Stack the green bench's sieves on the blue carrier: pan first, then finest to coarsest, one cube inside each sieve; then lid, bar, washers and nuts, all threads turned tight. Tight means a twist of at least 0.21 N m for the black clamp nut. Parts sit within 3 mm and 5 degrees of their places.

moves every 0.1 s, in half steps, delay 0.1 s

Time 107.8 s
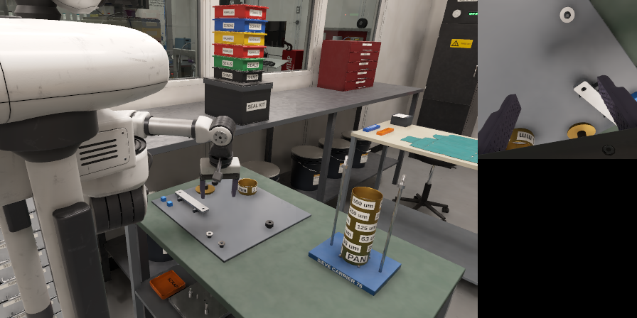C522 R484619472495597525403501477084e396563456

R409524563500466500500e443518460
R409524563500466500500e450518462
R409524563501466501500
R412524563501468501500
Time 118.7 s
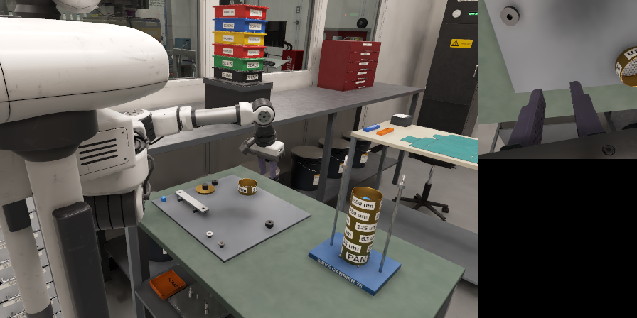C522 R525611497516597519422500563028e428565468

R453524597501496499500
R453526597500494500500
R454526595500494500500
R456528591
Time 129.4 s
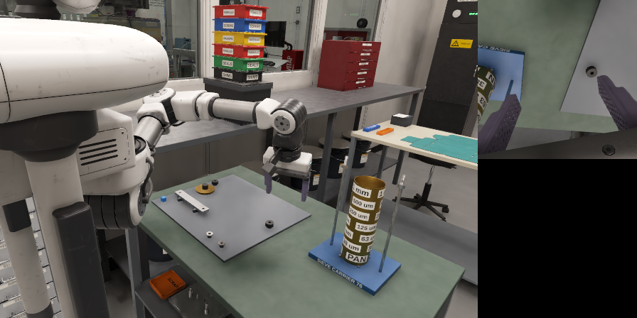C522 R531600440510597524407501536084e445550466

R410528568500468500500
R409528566500468500500
R410528565499466501500e406526485
R412528566501466501500
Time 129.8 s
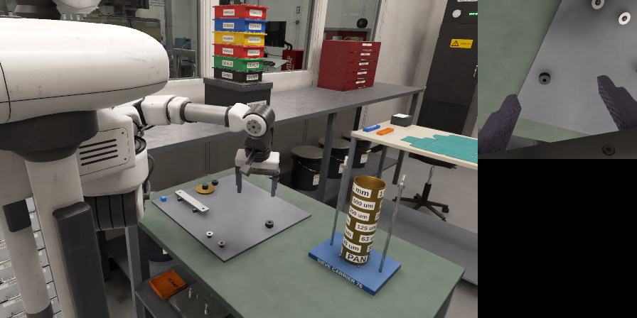C522 R512606454504597525401501513084e423554465

R412530566501468501500
R410528565500468500500
R410528565500466500500
R412528566500466500500
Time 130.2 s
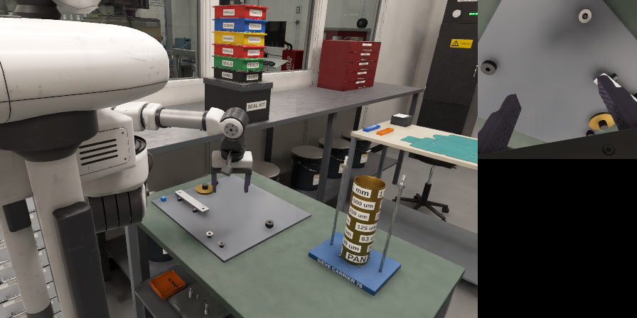C522 R493612468498597526401501489084e404558460

R412528566500468500500
R410528565500468500500e440522463
R410528565501466501500e448524466
R412528566501466501500e455520468
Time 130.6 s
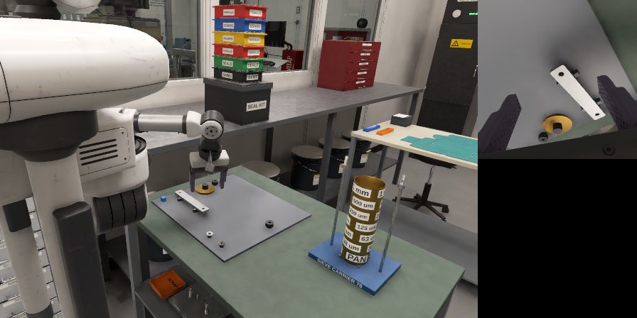C522 R474618481492597524406501465084e390562452

R413528565500468500500
R412528563500468500500
R410526565501468501500
R413528565501468501500
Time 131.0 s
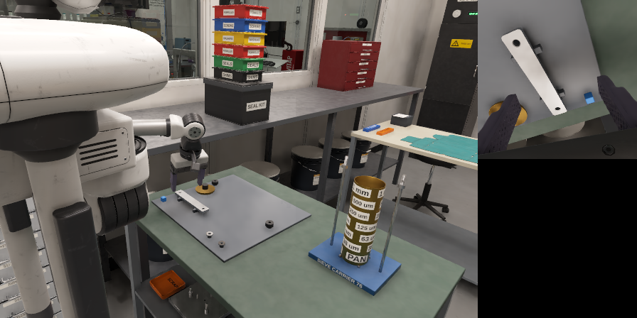C522 R455624495486597521417500444084e381566445

R418530561500470500500
R434532549500476500500
R456534535501484501500
R478526517
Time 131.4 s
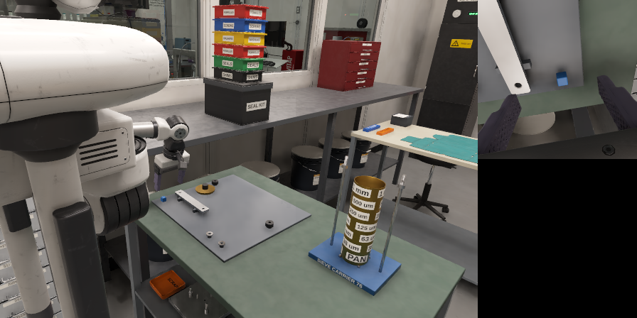C522 R438630507482597517431500428084e377569441

R493510507
R499500501
hold
R500500500500500500460
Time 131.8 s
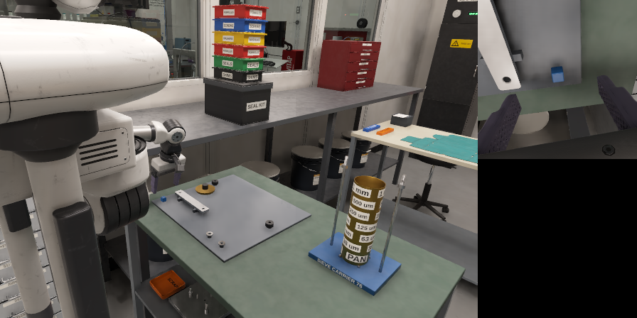C522 R435633509481597517433500426084e377570441

R499508501500504500460
R496516501500508500460
R496524501500512500500e492520494
R497526503499512499460
R496526504500510497460
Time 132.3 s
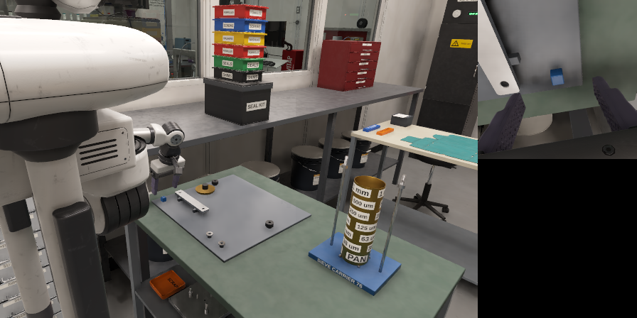C522 R434636509481597518429500429067e376572441

R494524505500506500473
R496524504
R498524504
R496524504
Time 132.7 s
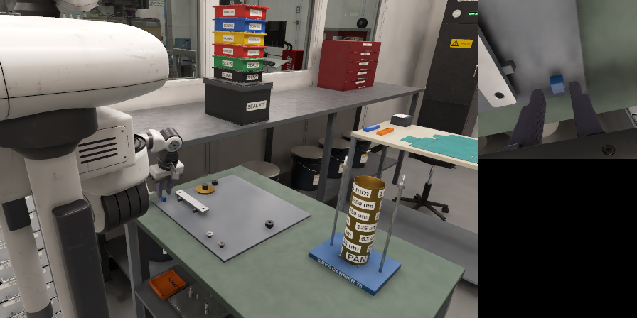C522 R433641510483597519426500433026e376575440

R494524505
R496518504
hold
hold
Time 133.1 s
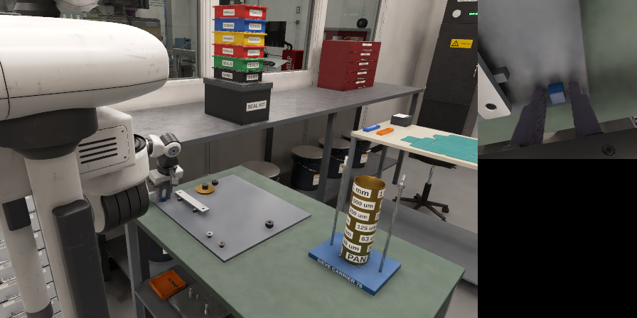C522 R432646511483597519426500433026e376577440

hold
R500500500501500499486
hold
R500500500500500500500
hold
